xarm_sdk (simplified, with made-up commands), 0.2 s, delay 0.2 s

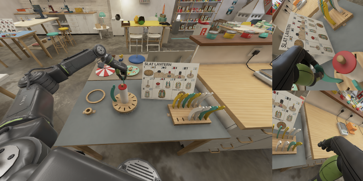R 350 -341 1197, 1 0 -100, 97 -25 1, 96, tips 15 -12 123, 21 106 124, 4 106 125, -13 107 122, -28 104 102. L 555 260 1009, 5 -4 -100, -38 92 -5, 0, tips 15 -39 125, 16 -55 125, 6 -46 63, -10 -43 56, -22 -41 51. Base. Head 17 46. Camera 99 24 1408, 67 21 -72, 30 -96 0
right.set_servo_cartesian([350.5, -340.8, 1196.6, 179.5, 0.1, 75.3])
right.set_gripper_position(850)
right.move_thumb(15.0, -12.0, 123.1)
right.move_index(21.1, 105.7, 124.2)
right.move_middle(4.0, 106.3, 125.3)
right.move_ring(-12.5, 106.7, 121.6)
right.move_little(-28.1, 104.4, 102.2)
left.set_servo_cartesian([554.6, 259.7, 1008.9, -177.0, 1.8, -157.3])
left.set_gripper_position(0)
left.move_thumb(15.1, -39.5, 124.5)
left.move_index(16.1, -55.2, 125.5)
left.move_middle(6.3, -45.5, 63.0)
left.move_ring(-9.9, -42.9, 56.0)
left.move_little(-21.9, -41.5, 51.2)
base.move(0.0, 0.0, 0.0)
head.move(17.2, 45.8)

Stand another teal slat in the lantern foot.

right.set_servo_cartesian([350.6, -340.9, 1196.5, 179.5, 0.1, 75.3])
left.set_servo_cartesian([554.5, 259.5, 1004.1, -177.0, 1.8, -157.3])
left.move_thumb(17.6, -52.4, 120.2)
left.move_index(18.1, -43.2, 120.8)
left.move_middle(6.3, -45.5, 62.9)
left.move_ring(-10.0, -43.2, 56.0)
left.move_little(-21.3, -41.0, 51.6)
base.move(0.1, 0.1, 0.0)
head.move(17.1, 45.8)
